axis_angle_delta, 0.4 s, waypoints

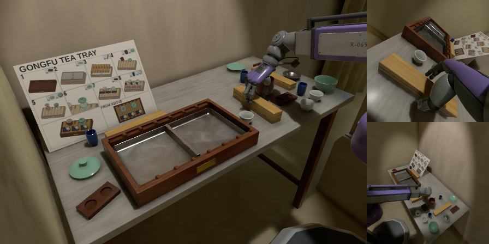R 544 -65 49, -1 0 -100, 22 97 0, 58, tips 15 11 122, 24 84 123, 6 84 123, -9 31 78, -18 33 69. Base. Camera 55 735 575, 62 -53 -58, -66 -75 -3

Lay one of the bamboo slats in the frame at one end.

position: 0.0 0.0 0.0; rotation: -0.68 -0.67 -0.30 0.1; gripper: 3.9; thumb: 0.0 1.0 0.0; index: 0.0 -1.1 0.0; middle: 0.0 -1.1 0.0; ring: 0.0 0.0 0.0; little: 0.0 0.0 0.0
